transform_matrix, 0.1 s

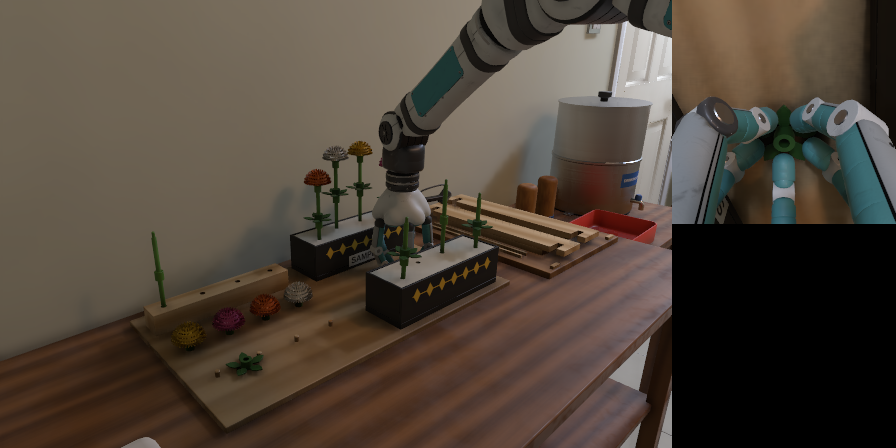R 645 -358 27, 0 0 -100, -7 100 0, 28, tips 0 -21 147, 20 -7 147, 13 18 147, -13 18 147, -22 -8 147. Base. Camera 278 477 441, 49 -80 -34, -86 -51 -2
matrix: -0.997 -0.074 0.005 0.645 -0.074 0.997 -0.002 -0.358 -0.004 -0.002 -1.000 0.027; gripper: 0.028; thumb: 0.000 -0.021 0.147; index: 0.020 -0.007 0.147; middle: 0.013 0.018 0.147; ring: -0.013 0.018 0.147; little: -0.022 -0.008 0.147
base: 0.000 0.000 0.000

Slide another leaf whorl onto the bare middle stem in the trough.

gripper: 0.018; thumb: 0.000 -0.016 0.147; index: 0.014 -0.005 0.147; middle: 0.010 0.014 0.147; ring: -0.009 0.013 0.147; little: -0.017 -0.006 0.147
